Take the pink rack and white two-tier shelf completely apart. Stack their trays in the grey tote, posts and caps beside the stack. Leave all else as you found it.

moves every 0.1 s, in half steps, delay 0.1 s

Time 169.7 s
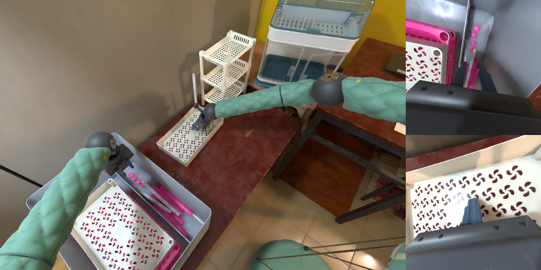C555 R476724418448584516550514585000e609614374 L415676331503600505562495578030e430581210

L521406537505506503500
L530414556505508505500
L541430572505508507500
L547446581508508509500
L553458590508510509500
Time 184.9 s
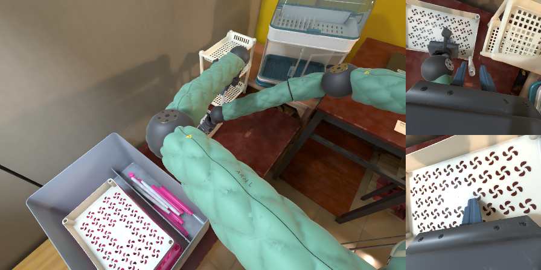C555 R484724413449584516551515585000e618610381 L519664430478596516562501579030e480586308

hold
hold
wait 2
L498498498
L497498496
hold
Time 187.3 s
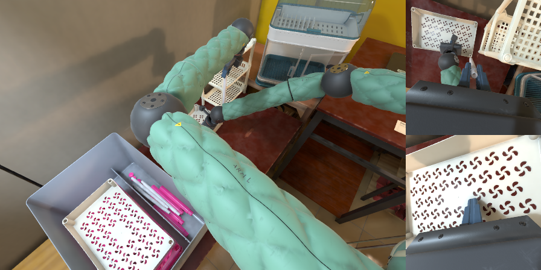C555 R484724413448584516551515585000e618610381 L519635429480597515562500579013e475571307

L490392488494500491500
L479402475494500491500
L469412461494500491500
L452426448494500491500
L442442437494502491500
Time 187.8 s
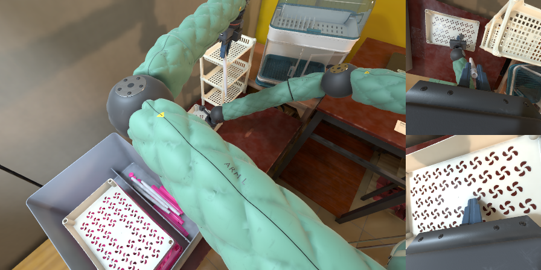C555 R484724413448584516550515585000e618610381 L515608424489599510562499579013e470559303

L432460427494502491500
L431474421494500491500
L429486419492500491500
L429496423492500491500
L429504421494500491500
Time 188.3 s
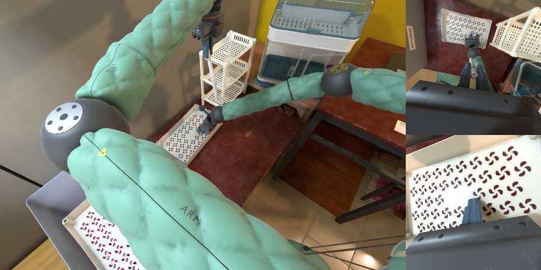C555 R484724413449584516551515585000e618610381 L498598405497600505563498578013e454557284

L431508421494500491500
R505526495 L429510421492500491500
L429508421492500491500
R505526495500500498500 L431508423495500493500
L433508423495500493500
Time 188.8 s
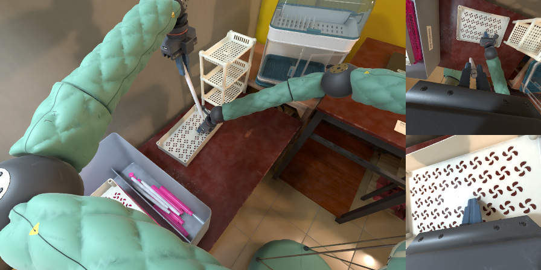C555 R484724413449584516551514585000e618610381 L478600383506600500562496578013e440560262

L431508423492500491500
L431508423492502491500
L429508423494502491500
L432508425494500491500
L431508423492500491500
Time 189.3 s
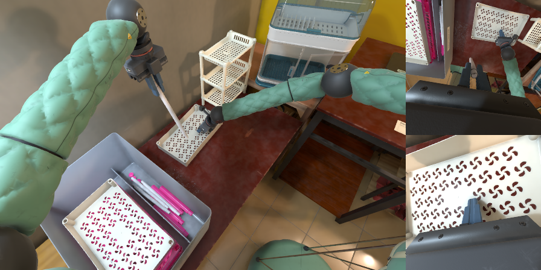C555 R484724413449584516551514585000e618610381 L458603361514599495563495578013e432563240

L431508423492500491500
L429512421494500491500e489504439
L433520423495500493500e491504441
L434530424495500493500e494512446
L437538430492500491500e497514458
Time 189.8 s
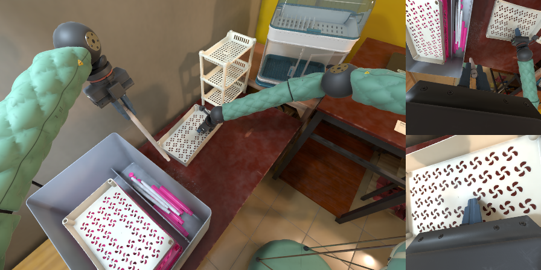C555 R484724413449584516551514585000e618610381 L439607340522597490562494578013e429564219

L442550437492500491500
L449564442494500491500
L461580452495500493500
L472590466495500493500
L486600480495502493500
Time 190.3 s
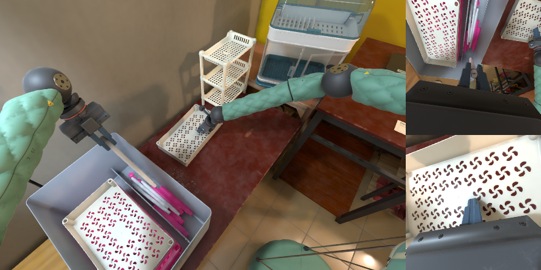C555 R484724413449584516551514585000e618610381 L423623323531594484562493578013e428569207

L497602492495502493500
L504602501495500493500e507540539
L509602506495500493500e509540541
L509604506e510542543
L509596504500500498500
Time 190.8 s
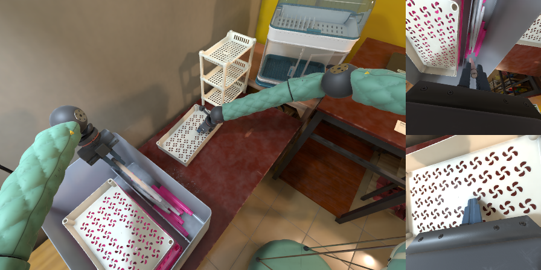C555 R484724413449584516550514585000e618610381 L422652321538590479562492578013e430579211

L507574503500500498500
L505552503
L505524503
L502504500
L502496500
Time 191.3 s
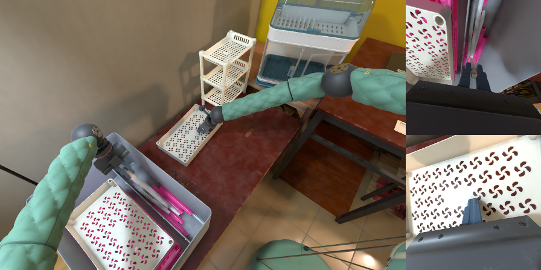C555 R484724413449584516551514585000e618610381 L423671322539589478562492578013e431586215

hold
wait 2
L502496502
hold
L504496501
hold
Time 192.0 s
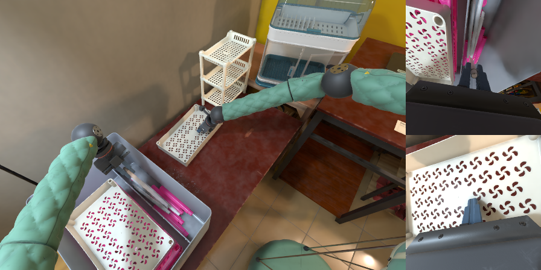C555 R484724413449584516550514585000e618610381 L423670322539590478562492578013e431586215

hold
hold
R504504497 L493516507500500500508
R504484497 L485536517
R511464496 L475550529
R525446491e518472519 L468554534
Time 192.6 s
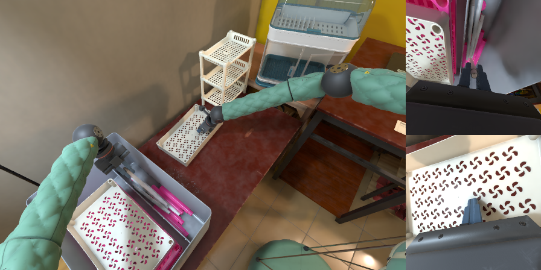C555 R484723413449585516551514585000e619609381 L421675324539589478562492578014e432589218

R542430484e536456530 L467556532501500504508
R553414480e549450536 L467560532503500508500
R560410481e557454533 L469562532513500516500
R564410482e560454530 L469568532521498525508
R570416483e564454527 L473574529524496530500
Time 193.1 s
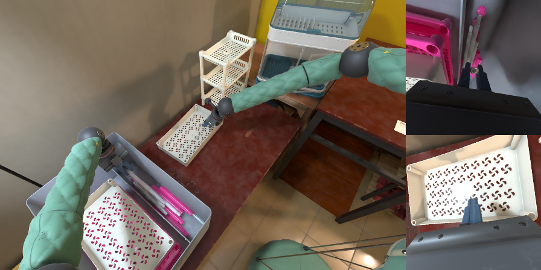C555 R495705410449585516551514585000e634595392 L411691334536591481562492578015e436596232

R575422487e569456524 L478576524524496530500
R584428491e571462520 L482572522524496530500
R590436494e580460516 L487570519523496528500
R595442497e581464512 L492558514518498521500
R599448499e583468508 L497546507513500514500
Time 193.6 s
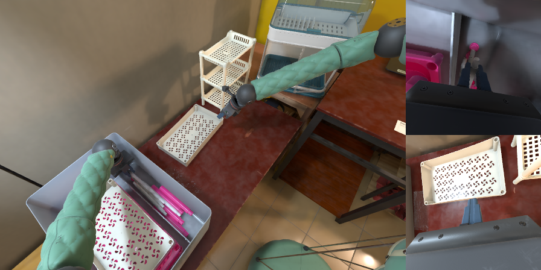C555 R515684408449585517551514585000e658582399 L405711341511599501562492578015e438602231

R597452499e582468504 L499522504
R595456499e579470500
R575466501 L502500498
R553474501
R526488499
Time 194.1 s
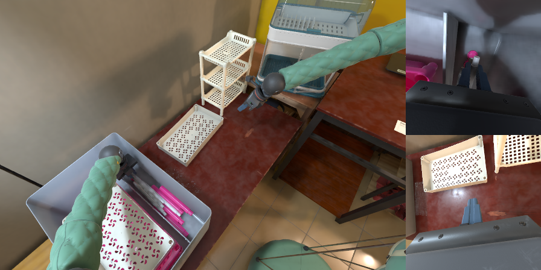C555 R540672408449585516551514585000e683573400 L404717342505600506562492578014e439605230

R508496499
hold
hold
hold
hold
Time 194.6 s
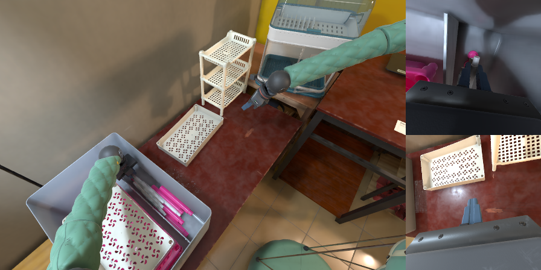C555 R543671408450585516551514585000e687572400 L404717342505600506562492578014e439605230

R504498501
hold
R504498499
hold
hold
L504498499500500502516
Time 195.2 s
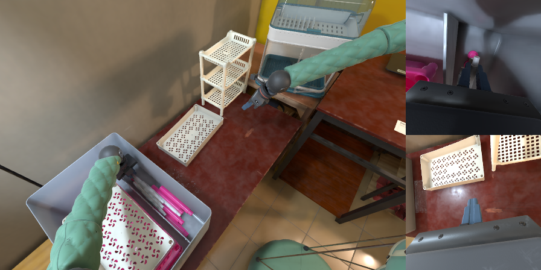C555 R543671408450585516551514585000e687572400 L404717342505600506562492578014e439605230

hold
hold
hold
L502496498
L501476496
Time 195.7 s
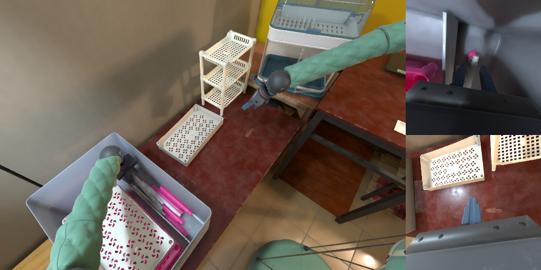C555 R543671408450585516551514585000e687572400 L404718342505600506562492578030e439605230

L501454496
L499424496
L499404494
L497394492
L497392492
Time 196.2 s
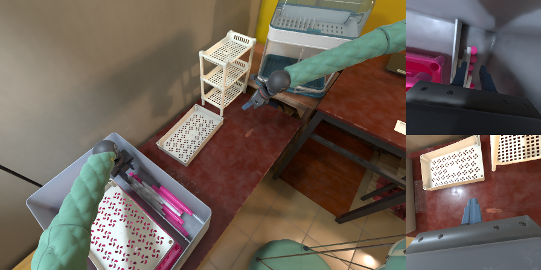C555 R543671408450585516551514585000e687572400 L404704341504600506562492578030e436598224

L497392494
L497392494500498498500e489460498
L499390494500492498500
L501390494498486500500
L514396500498478500500
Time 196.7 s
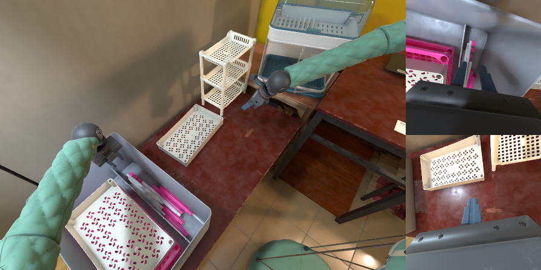C555 R543671408450585516551514585000e687572400 L402675339505600507560492580030e431585216

L526402510498470500500
L544426521498468498500
L561448532498468498500
L576474541498466500500
L583494546498466500500
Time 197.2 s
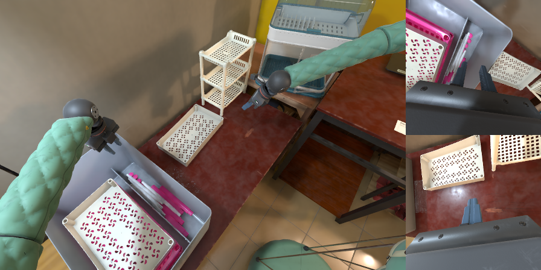C555 R543671408450585516551514585000e687572400 L411653343504600506537493593030e430578216

L587510545498466500500e511514561
L587520545498464500500
L583528544498464498500
L583534544498466498500
L581536544498466500500
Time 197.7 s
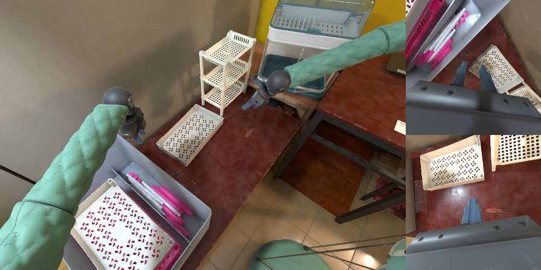C555 R543671408450585516551514585000e687572400 L433657356502600504504495600030e432582228

L581536544498464500500
L583538544500464500500
L581536544500464500500
L581536544498464500500
L583538544498464500500
